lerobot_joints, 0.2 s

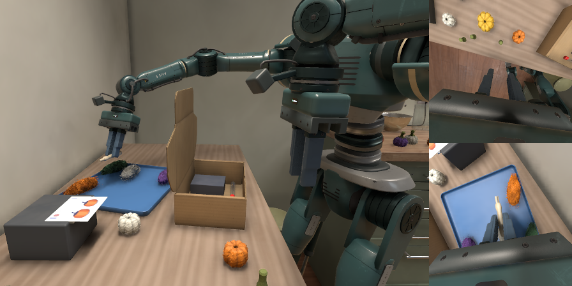R joints 90 34 -111 55 -63 52 -37, 655 -252 105, 28 30 -91, 75 -66 1, 12. L joints 108 62 -107 121 -83 84 -138, 383 247 198, 0 -1 -100, -28 -96 1, 30. Torso joints 470. Base. Camera 641 535 337, -36 -90 -26, -93 36 2
{"right_j1.pos": 90.0, "right_j2.pos": 34.3, "right_j3.pos": -110.9, "right_j4.pos": 54.8, "right_j5.pos": -63.2, "right_j6.pos": 52.0, "right_j7.pos": -36.8, "right_grip.pos": 11, "left_j1.pos": 108.0, "left_j2.pos": 61.6, "left_j3.pos": -106.8, "left_j4.pos": 121.2, "left_j5.pos": -83.0, "left_j6.pos": 84.4, "left_j7.pos": -138.2, "left_grip.pos": 27, "t1.pos": 469.7, "forward.pos": 0.0, "left.pos": 0.0, "turn_left.pos": 0.0}

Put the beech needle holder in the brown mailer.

{"right_j1.pos": 90.5, "right_j2.pos": 35.0, "right_j3.pos": -110.6, "right_j4.pos": 55.5, "right_j5.pos": -62.9, "right_j6.pos": 52.7, "right_j7.pos": -36.7, "right_grip.pos": 9, "left_j1.pos": 108.0, "left_j2.pos": 61.6, "left_j3.pos": -106.8, "left_j4.pos": 121.2, "left_j5.pos": -82.9, "left_j6.pos": 84.4, "left_j7.pos": -138.2, "left_grip.pos": 27, "t1.pos": 469.7, "forward.pos": -0.1, "left.pos": 0.1, "turn_left.pos": 0.0}
